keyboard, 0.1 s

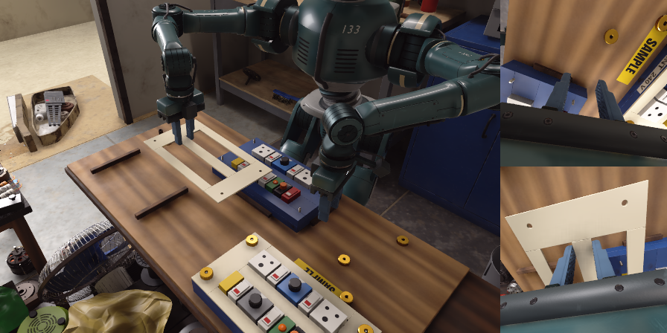R -176 554 846, -3 100 1, 73 2 68, 27. L 164 568 588, 1 100 -1, -57 0 -82, 39. Base. Camera 672, 0 61 79, 100 0 0

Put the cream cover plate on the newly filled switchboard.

R> d20 s1 x27 L> d9 f5 s18 q1
